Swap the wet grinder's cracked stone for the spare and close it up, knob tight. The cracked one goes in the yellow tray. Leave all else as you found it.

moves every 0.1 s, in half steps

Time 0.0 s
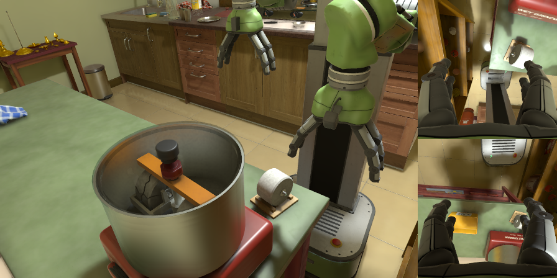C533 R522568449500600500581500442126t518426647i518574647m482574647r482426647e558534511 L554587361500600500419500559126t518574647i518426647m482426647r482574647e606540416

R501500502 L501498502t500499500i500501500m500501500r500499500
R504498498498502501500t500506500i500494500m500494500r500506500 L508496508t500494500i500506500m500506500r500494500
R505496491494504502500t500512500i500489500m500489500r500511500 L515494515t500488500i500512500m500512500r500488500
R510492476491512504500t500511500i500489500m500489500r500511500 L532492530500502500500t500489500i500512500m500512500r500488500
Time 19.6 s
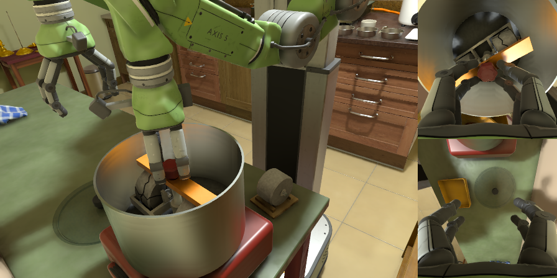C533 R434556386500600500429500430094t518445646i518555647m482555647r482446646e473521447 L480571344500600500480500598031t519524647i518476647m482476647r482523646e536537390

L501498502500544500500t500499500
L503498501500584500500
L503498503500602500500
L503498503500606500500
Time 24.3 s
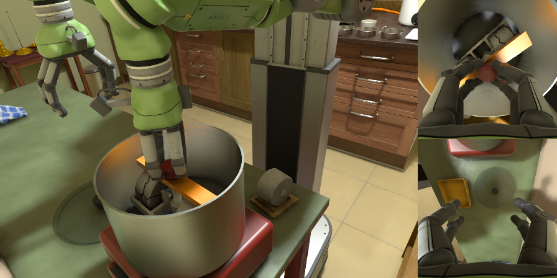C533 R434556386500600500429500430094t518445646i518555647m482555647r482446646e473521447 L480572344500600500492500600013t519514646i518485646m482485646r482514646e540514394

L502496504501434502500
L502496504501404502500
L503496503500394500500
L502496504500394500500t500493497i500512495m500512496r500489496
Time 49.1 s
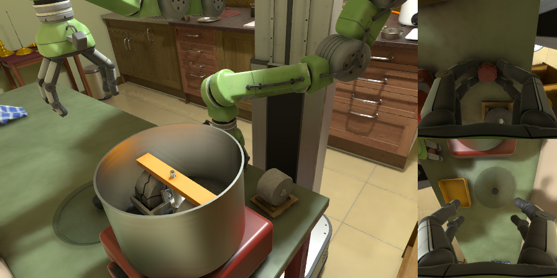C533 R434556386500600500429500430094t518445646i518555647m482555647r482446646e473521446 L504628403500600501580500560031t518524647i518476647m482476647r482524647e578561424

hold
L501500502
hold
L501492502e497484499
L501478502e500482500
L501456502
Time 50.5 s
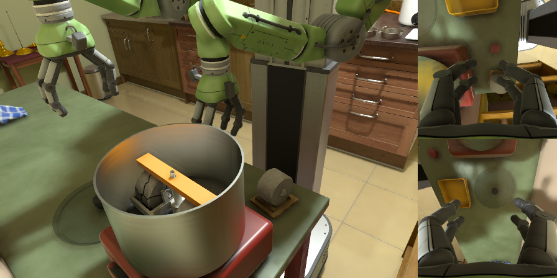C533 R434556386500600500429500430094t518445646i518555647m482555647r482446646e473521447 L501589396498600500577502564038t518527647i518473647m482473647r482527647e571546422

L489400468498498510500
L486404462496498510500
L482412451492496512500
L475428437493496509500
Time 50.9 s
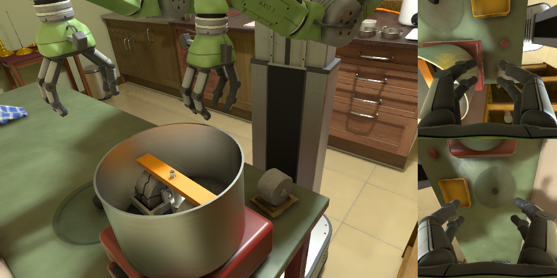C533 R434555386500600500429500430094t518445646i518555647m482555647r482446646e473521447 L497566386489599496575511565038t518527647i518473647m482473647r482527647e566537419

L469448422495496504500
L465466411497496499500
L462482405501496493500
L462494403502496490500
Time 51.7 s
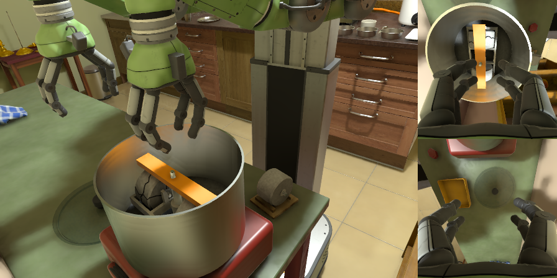C533 R434556386500600500429500430094t518445646i518555647m482555647r482446646e473521447 L482560347499600500572501569038t518527647i518473647m482473647r482527647e539522394

L492538475
L500528496
hold
L502502504
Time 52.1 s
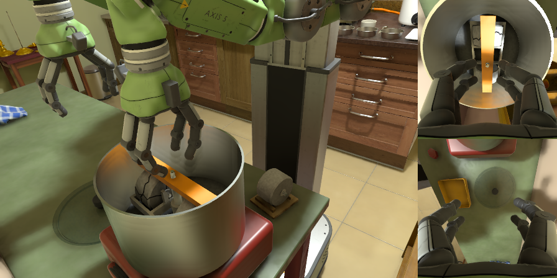C533 R434556386500600500429500430094t518445646i518555647m482555647r482446646e473521447 L480566344500600501571500570038t518527647i518473647m482473647r482527647e537525392

hold
hold
hold
hold
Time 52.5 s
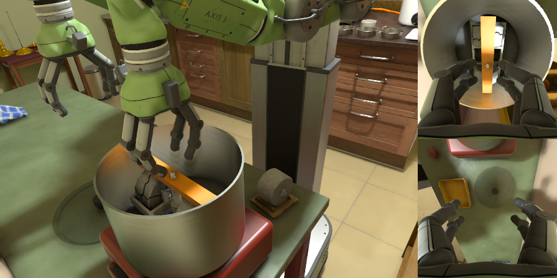C533 R434556386500600500429500430094t518445646i518555647m482555647r482446646e473521447 L480566344500600501571500570038t518527647i518473647m482473647r482527647e537526391

hold
hold
hold
hold
L503498503
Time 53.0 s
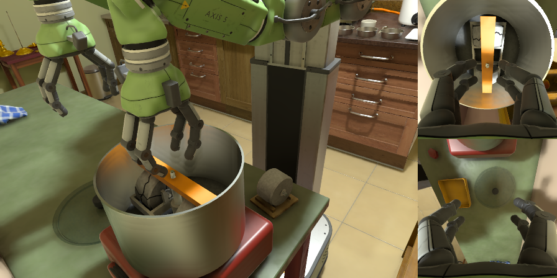C533 R434556386500600500429500430094t518445646i518555647m482555647r482446646e473521447 L480566344500600501571500570038t518527647i518473647m482473647r482527647e537526392

hold
hold
hold
L503508501
L503522501
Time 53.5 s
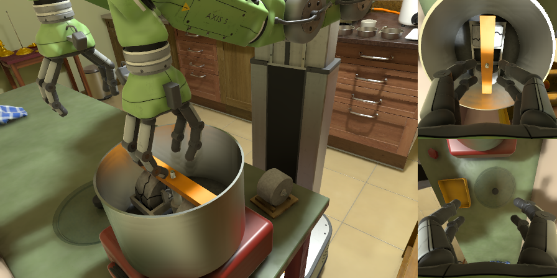C533 R434556386500600500429500430094t518445646i518555647m482555647r482446646e473521447 L481568344500600501571500570038t518527647i518473647m482473647r482527647e538526392

L502536504
L502542504497498499500t500497500i500503500m500504500r500496500
L503538501t500492500i500506500m500506500r500494500
L501526502t500495500r500494500
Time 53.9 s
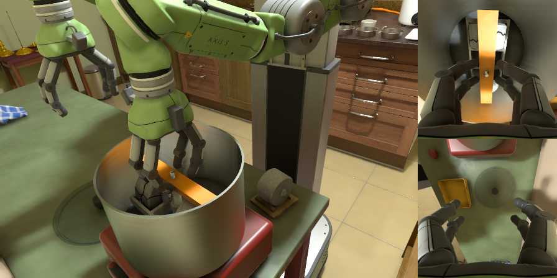C533 R434556386500600500429500430094t518445646i518555647m482555647r482446646e473521447 L481576344500600500571500571032t518524647i518475647m482476647r482524647e538532393

L501512502501500502500t500495500i500506500m500506500r500494500
Lt500496500i500506500m500506500r500495500
L503500501t500494498i500508497m500508497r500491497
Lt500484493i500523490m500523490r500476489
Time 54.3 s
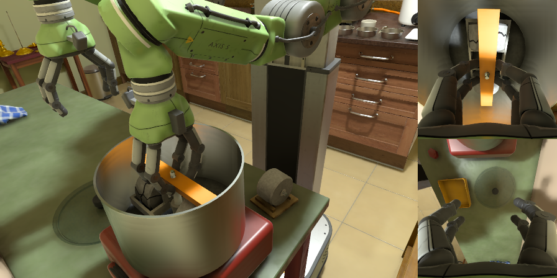C533 R434556386500600500429500430094t518445646i518555647m482555647r482446646e473521447 L480577344500600500571500571024t518519647i518480647m482480647r482520647e538533393

Lt500476488i500534481m500535481r500464480
Li500534483r500466482
Lt500476488i500536481m500536480r500464480
Lt500475487i500537479m500537479r500463479
Lm500538479
hold
L503496503
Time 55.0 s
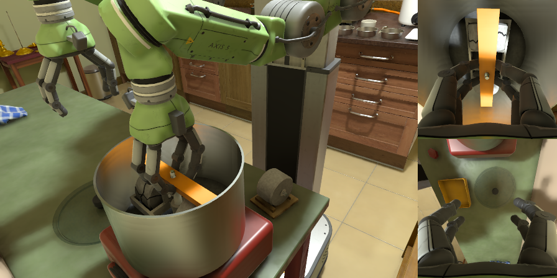C533 R434556386500600500429500430094t518445646i518555647m482555647r482446646e473521447 L480577344500600500571500571022t518518646i518481646m482481646r482518646e538533393

L503486501
L503474501
L501460502
L502450504
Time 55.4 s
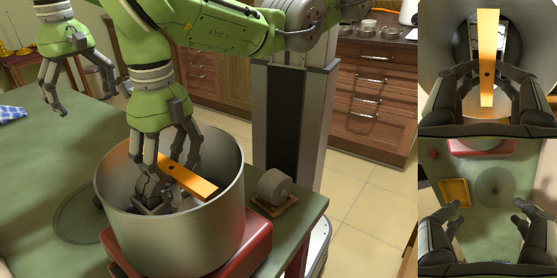C533 R434556386500600500429500430094t518445646i518555647m482555647r482446646e473521447 L480571344500600500571500571022t518518646i518481646m482481646r482518646e538530392

L501430502
L503416501
L510408494
R504498500 L523412484
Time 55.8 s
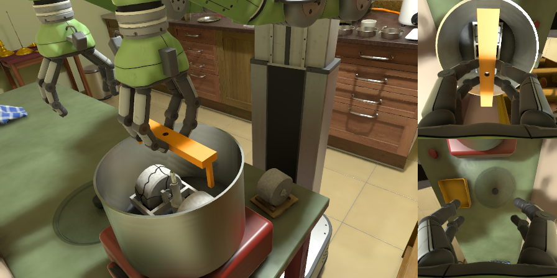C533 R434556386500600500429500430094t518445646i518555647m482555647r482446646e473521447 L482553343499600500571501570022t518518646i518481646m482481646r482518646e537519391

R514498492 L546440465
R528498479 L570476449
R550500459 L581496440
R571500442 L584500437
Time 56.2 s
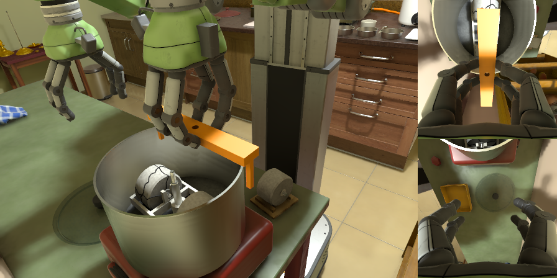C533 R442556379500600500429500430094t518445646i518555647m482555647r482446646e475521444 L496548332499600500571500571022t518518646i518481646m482481646r482518646e543513387

R582500431 L582500437
R585498429 L580502438499500498500
R583498430 L579502441
R582502433499498498500 L579500441
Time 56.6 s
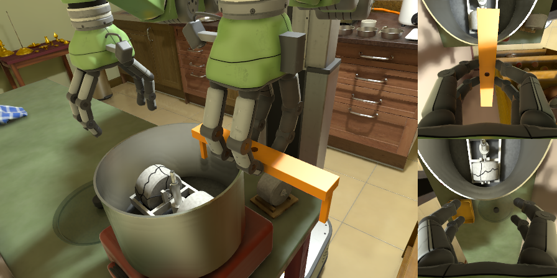C533 R460556363500600501429500430094t518445646i518555647m482555647r482446646e481521434 L514549318500600500571500571022t518518646i518481646m482481646r482518646e550512382

R573516441 L574500445e529470475
R560532453e511516474 L566500451e525468477
R535554475 L548498465
R510568494 L529498481
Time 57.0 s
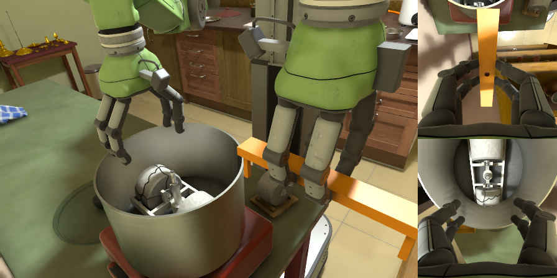C533 R471565354500600501429501429094t518445646i518555647m482555647r482446646e485524426 L527549308500600501571500571022t518518645i518481646m482481646r482518646e555508377

R498560505 L511496495
R496542506 L501496502
R498522505
R500506504498500501500
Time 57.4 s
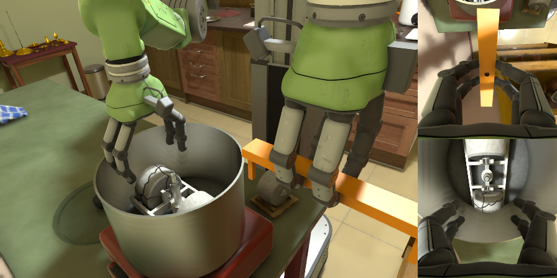C533 R470573354500600500429501429094t518445646i518555647m482555647r482446646e486531427 L527549307500600500571500571022t518518645i518481646m482481646r482518646e556508376

hold
hold
hold
hold
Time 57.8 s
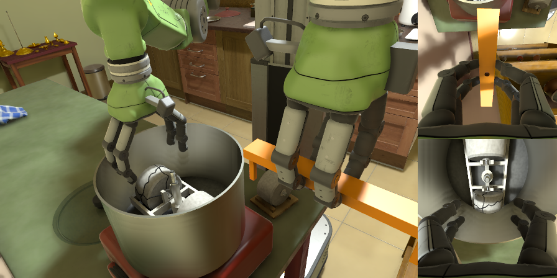C533 R471573354500600500429500429094t518445646i518555647m482555647r482446646e486531427 L527549307500600500571500571022t518518645i518481646m482481646r482518646e556508376

hold
hold
hold
R498498505 L498496505
hold
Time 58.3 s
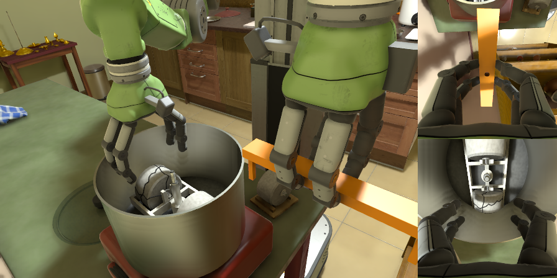C533 R470573354500600500429500429094t518445646i518555647m482555647r482446646e486531428 L527549307500600500571500571022t518518645i518481646m482481646r482518646e556508376

R498498505
L500498504
hold
R500500504
R500508504
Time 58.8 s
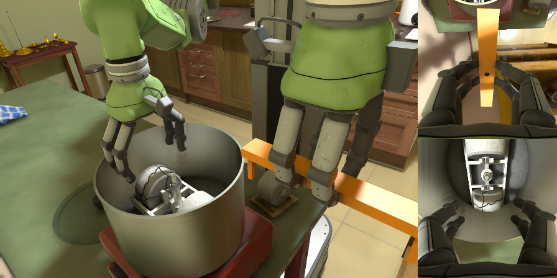C533 R470573355500600500429500429094t518445646i518555647m482555647r482446646e486532428 L527549307500600500571500571022t518518645i518481646m482481646r482518646e556508376

R499520503
R499540503
R499556503
R500556504
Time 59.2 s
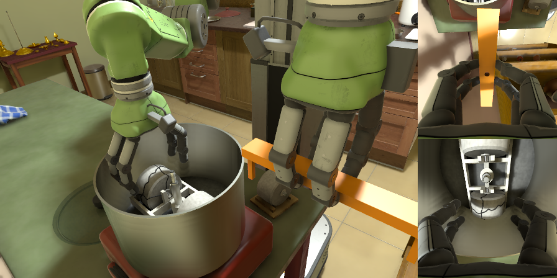C533 R470582355500600500429500429094t518445646i518555647m482555647r482446646e486536428 L527549307500600500571500571022t518518645i518481646m482481646r482518646e556508376

R500546504t500507500i500497500m500497500r500503500
R502532504t500513500i500491500m500491500r500509500
R501520502t500514500i500488500m500488500r500513500
R499510503t500508500i500488500m500488500r500511500
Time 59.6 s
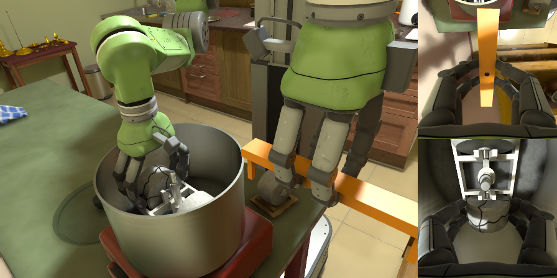C533 R470590354500600500429500429077t518455646i518548646m482548647r482453646e486539429 L527549307500600500571500571022t518518645i518481646m482481646r482518646e556508376

Rt500492500i500499500m500499500r500505500
Rt500500501i500489500m500489500r500510500
Rt500517498i500469495m500469495r500531495
Rt500533494i500450485m500450485r500549485
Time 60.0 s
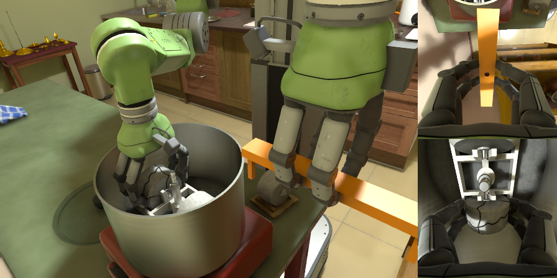C533 R470590354500600500429500429074t518454647i518544646m482544647r482455646e486539429 L527549307500600500571500571022t518518645i518481646m482481646r482518646e556508376

Rt500535492i500448482m500448482r500555481
Rt500534492
hold
Rt500533493r500554481
Rt500532493i500450483m500450483r500553481
hold
Ri500451484r500552482
R500498504
R500486504t500531494m500451484r500552483
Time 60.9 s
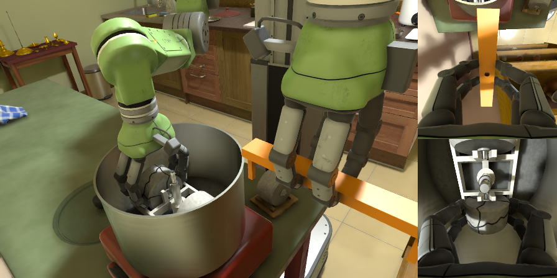C533 R470590354500600500429500429072t518455647i518543646m482543646r482455646e486539429 L527549307500600500571500571022t518518645i518481646m482481646r482518646e556508376

R498472505
R499448503
R501430502
R502406504
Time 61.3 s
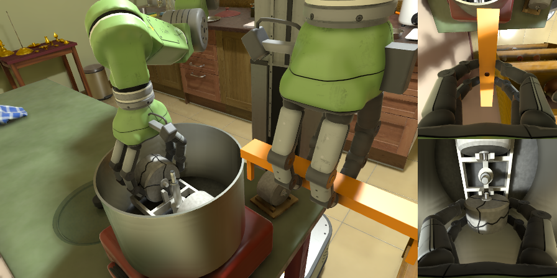C533 R470582354500600500429500429072t518455647i518543646m482543646r482455646e486536429 L527549307500600500571500571022t518518645i518481646m482481646r482518646e556508376

R502390504
R501384502
R500386504500498500500
R497402525500492500500
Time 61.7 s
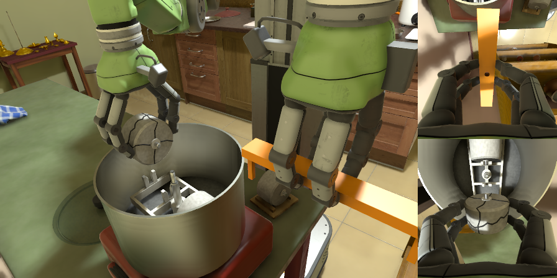C533 R470559355500600500430500429072t518455647i518543646m482543646r482455646e485523426 L527549307500600500571500571022t518518645i518481646m482481646r482518646e556508376

R495424550500484500500
R491456577502474499500
R489484593500466500500
R492510594498462501500e509504588 Le498502496
